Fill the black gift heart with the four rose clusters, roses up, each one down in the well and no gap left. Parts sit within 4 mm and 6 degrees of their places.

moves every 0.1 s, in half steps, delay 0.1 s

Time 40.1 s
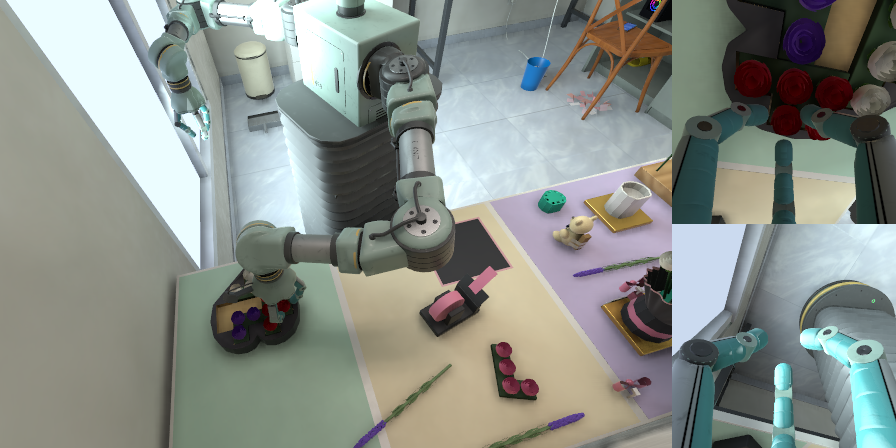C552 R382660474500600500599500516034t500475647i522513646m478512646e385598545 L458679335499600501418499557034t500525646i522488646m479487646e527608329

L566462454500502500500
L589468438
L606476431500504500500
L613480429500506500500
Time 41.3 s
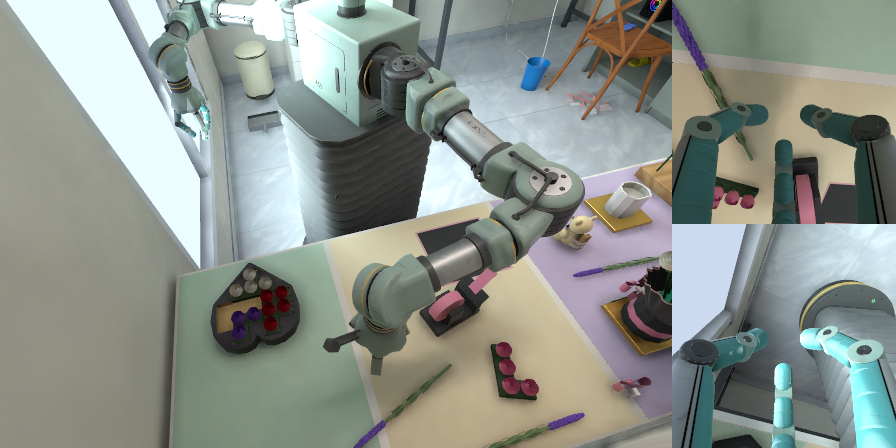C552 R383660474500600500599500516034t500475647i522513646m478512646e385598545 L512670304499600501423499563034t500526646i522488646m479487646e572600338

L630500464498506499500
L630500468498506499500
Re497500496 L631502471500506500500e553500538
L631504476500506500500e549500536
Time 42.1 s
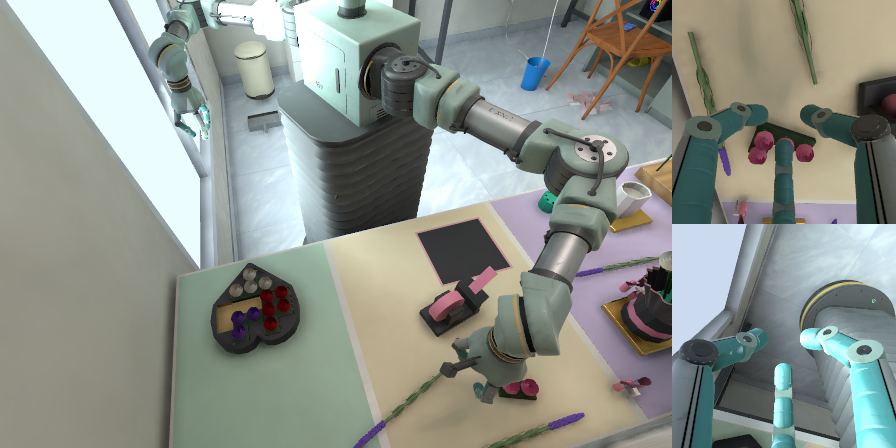C552 R383660474500600500599500516034t500475647i522513646m478512646e385597545 L559672293500600500428499569034t500526646i522488646m479487646e593598352

L621518493498504499500e523500522
L606520495500504500500e516504514
L582520495500504500500e506504505
L557518496e500508500
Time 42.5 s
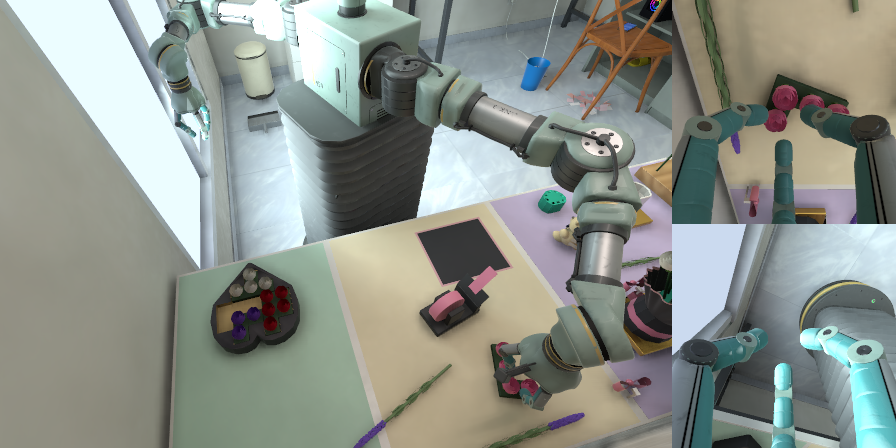C552 R383660474500600500599500516034t500475647i522513646m478512646e385597545 L580676292500600500430499571034t500525646i522488646m479487646e598598357

L530510497498502499500
hold
hold
hold
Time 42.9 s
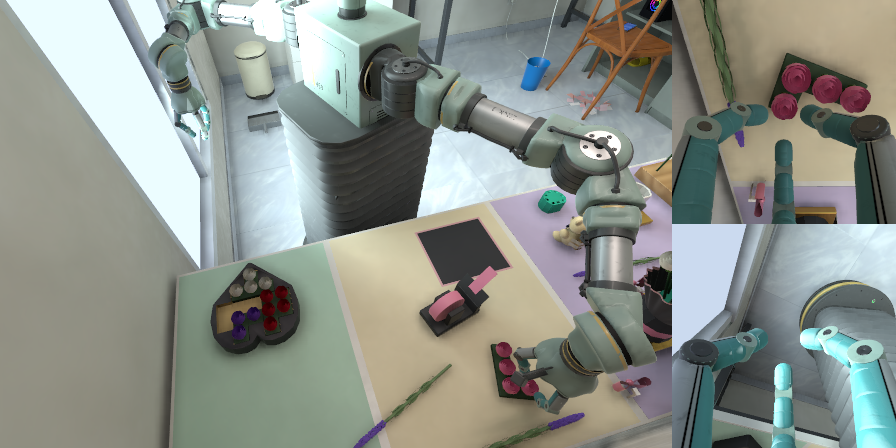C552 R382660474500600500599500516034t500475647i522513646m478512646e385598545 L586678291500600500431500572034t500526646i522488646m479487646e598599357

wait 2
L501510503
L501524503
L501536503
L501540503
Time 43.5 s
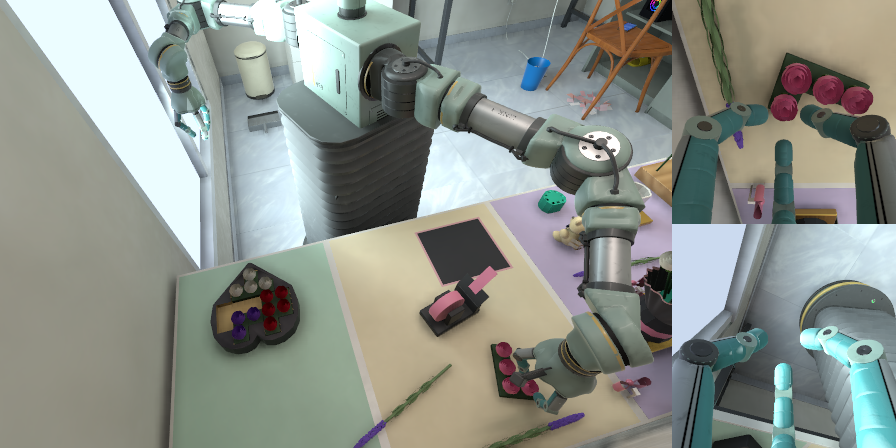C552 R383660474500600500599500516034t500475647i522513646m478512646e385598545 L586680291500600500430500572034t500526646i522488646m479487646e598599357

L499536502
L499528502
L501514503
hold
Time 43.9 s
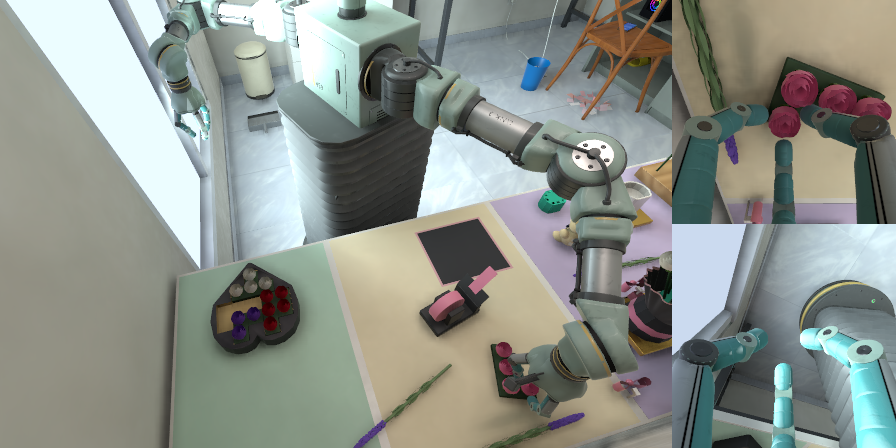C552 R383660474500600500599500516034t500475647i522513646m478512646e385598545 L586688291500600500430500572034t500526646i522488646m479487646e596601355

hold
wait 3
L498496504
hold
hold
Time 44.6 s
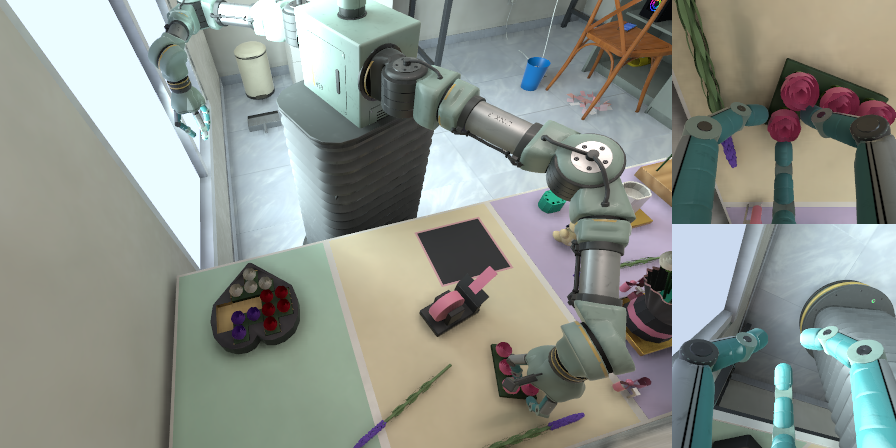C552 R383660474500600500599500516034t500475647i522513646m478512646e385598545 L586688291500600500430500572034t500525646i522488646m479487646e596601355

hold
Lt500496500i497502500m503502500
Li496502500m504503500
Lt500496500i496502500
Lt500496500i496502500m504502500
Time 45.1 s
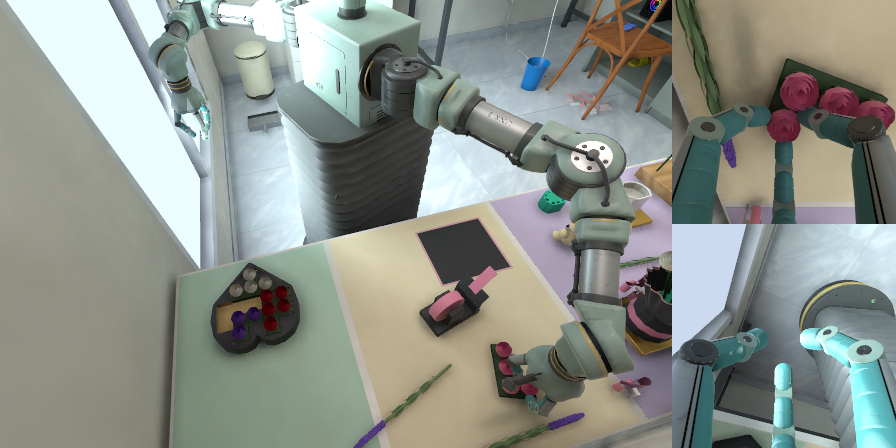C552 R383660474500600500599500516034t500475647i522513646m478512646e385598545 L586688291500600500430500572028t500522646i519489647m481489646e596601355

Lt500501500i499500500m501500500
Lt500497499i495503498m504503498
L501498503t500494497i491505496m508505496
Lt500491496i489507494m511506494
Li490506495
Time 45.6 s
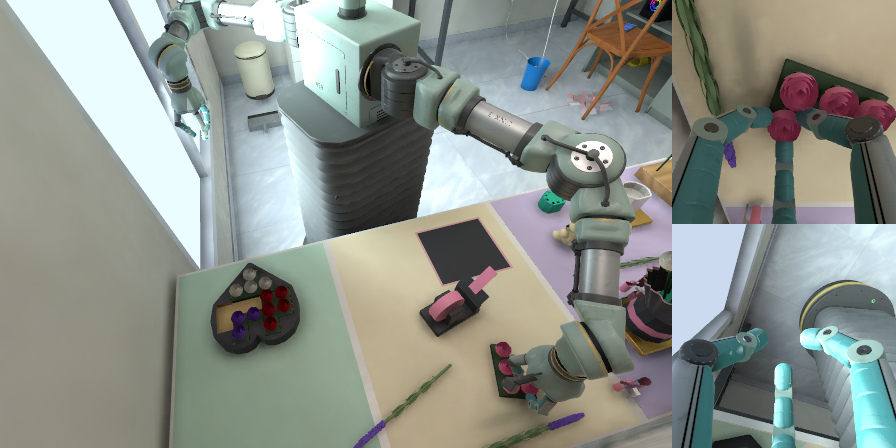C552 R383660474500600500599500516034t500475647i522513646m478512646e385598545 L586688291500600500430500572025t500521646i517490646m482490646e596601355

Lm510505495
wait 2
L497474501
L489450499
L471422495500504500500
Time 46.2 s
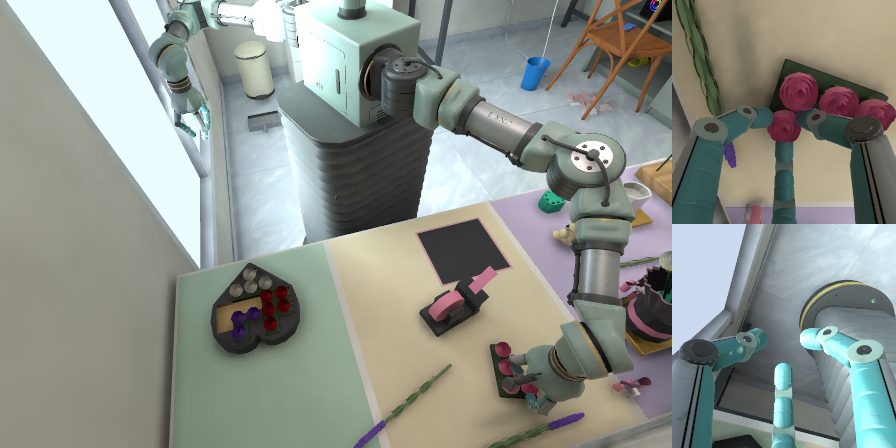C552 R383660474500600500599500516034t500475647i522513646m478512646e385598545 L585688291500600500431500572024t500521646i517490646m483490646e596601355

L451406488500508500500e496482494
L426404478500514500500e481488480
L409410473500518500500
L396424471500522500500
